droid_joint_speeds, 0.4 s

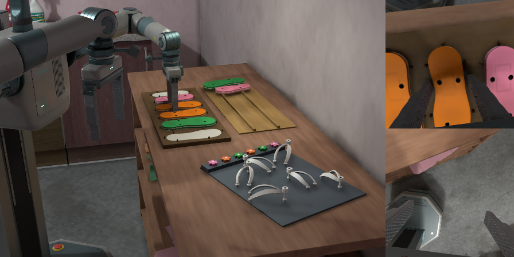R joints 120 56 -96 120 -66 98 -116, 474 -291 250, 0 0 -100, 0 -100 0, 128. L joints 105 89 -111 134 -94 86 77, 371 453 30, 0 0 -100, -53 85 0, 66. Torso joints 623. Base. Camera 1076 -1412 753, -29 88 -38, 95 31 -3

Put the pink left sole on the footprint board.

[0.00, 0.00, 0.00, 0.00, 0.00, 0.00, 0.00, 0.00, 0.13, 0.01, 0.21, -0.16, 0.24, 0.25, -0.55, 0.48, 0.000, 0.000, 0.000, 0.000]
